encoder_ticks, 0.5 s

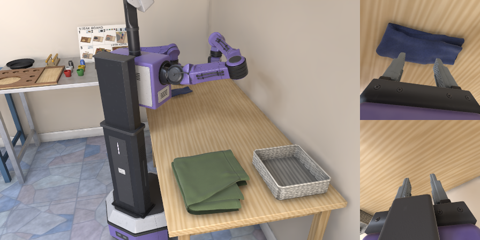R joints 157 78 39 127 -32 -118 -21, 381 -316 202, 0 0 -100, 97 26 0, 45. L joints 80 22 99 101 42 119 90, 447 8 88, 0 -1 -100, 79 -61 1, 64. Torso joints 667. Base. Camera -1122 -932 815, 76 44 -49, 49 -87 -2
3835,2932,2497,3488,1688,704,1806,45,2962,2301,3175,3196,2524,3400,3070,64,667,0,0,2048

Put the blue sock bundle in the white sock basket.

3835,2932,2497,3488,1688,704,1806,45,2896,2304,3146,3180,2493,3336,3087,61,668,0,0,2048
